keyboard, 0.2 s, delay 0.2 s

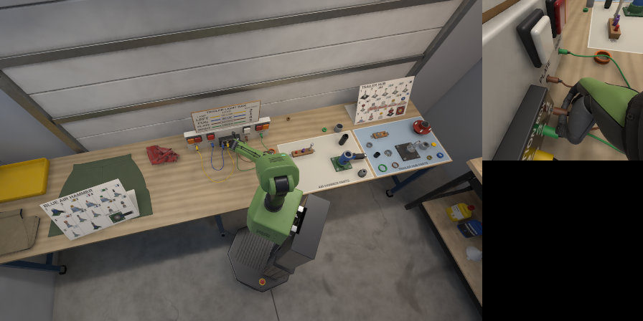R -22 1566 929, -41 82 41, 91 38 17, 3, tips 17 34 106, 19 58 108, 7 45 63, -10 43 56. Base. Camera 1600, 0 89 46, 100 0 0

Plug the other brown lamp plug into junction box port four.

> a3 r1 w5 x3 thumb 0 4 -2 index 0 -3 -2
